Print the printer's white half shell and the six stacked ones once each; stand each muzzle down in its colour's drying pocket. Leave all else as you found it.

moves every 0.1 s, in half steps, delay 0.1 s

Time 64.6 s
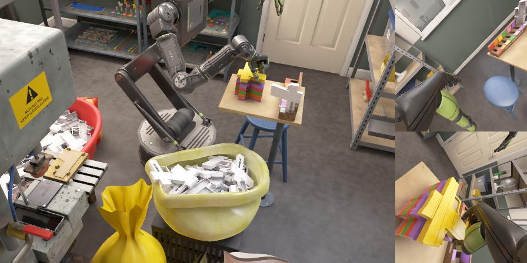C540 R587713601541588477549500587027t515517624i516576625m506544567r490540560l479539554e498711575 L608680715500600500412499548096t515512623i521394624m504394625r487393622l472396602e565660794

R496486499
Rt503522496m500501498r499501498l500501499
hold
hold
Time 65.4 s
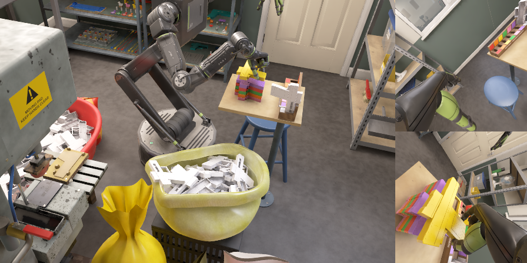C540 R585710597539588474554501584028t515517624i516575625m506545563r490543556l478541551e497709573 L608680715500600500412499548096t515512623i521394624m504394625r487393622l472396602e565660794

R450494395500548500500e440500477
R444494392500550500500
R439494396500548500500
R434494399500548502500
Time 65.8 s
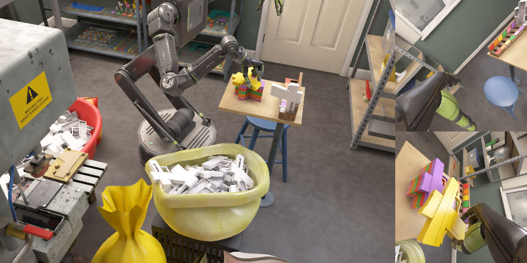C540 R575709576529589464579500562028t515517624i516575625m506545563r490543556l478541551e485709568 L607680715500600500412499548096t515512623i521394624m504394625r487393622l472396602e565660794

R429496404500548502500
R423496403500550500500e432492492
R418496408500550500500e433494496
R414498413500550500500e435490498
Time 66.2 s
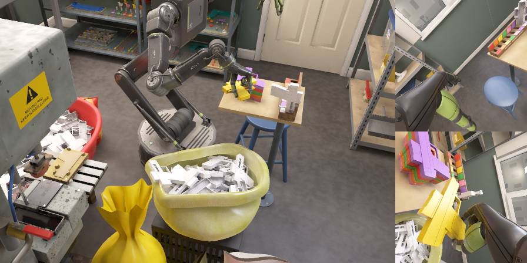C540 R559708553513589456596500529028t515517624i516575625m506545563r490543556l478541551e469706565 L607680715500600500412499548096t515512623i521394624m504394625r487393622l472396602e565660794

R411500416500550500500e436490501
R407500419502550500500e441488504
R401500424501550502500e442492508
R400500428500550502500e445498513
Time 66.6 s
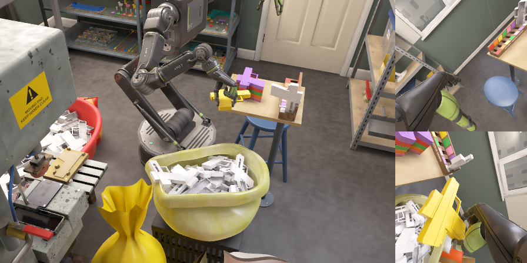C540 R539709534496590456600500491028t515517624i516575625m506545563r490543556l478541551e455705565 L607680715500600500412499548096t515512623i521394624m504394625r487393622l472396602e565660794

R397502431500550500500e453504517
R396504437500550500500
R393506443500548500500
R391506448501548502500
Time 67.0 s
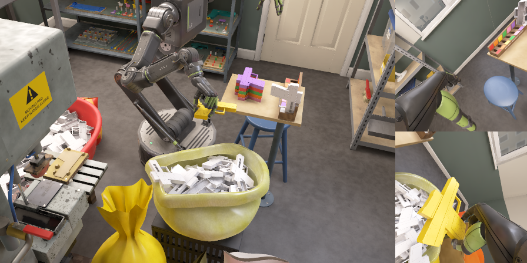C540 R516709519481590461589499455028t515517624i516575625m506545563r490543556l478541551e444705569 L607680715500600500412499548096t515512623i521394624m504394625r487393622l472396602e565660794

R390506452501548502500
R391508459500546500500
R387510464500544500500
R384510467502546500500
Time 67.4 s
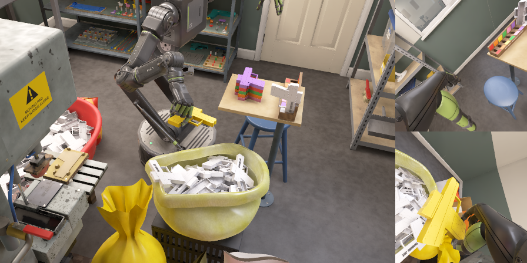C540 R491711509468590470568500427028t515517624i516575625m506545563r490543556l478541551e438708574 L607680715500600500412500548096t515512623i521394624m504394625r487393622l472396602e565660794

R379510472502548500500
R378512476500546500500
R377514482500546500500
R379514489502546500500
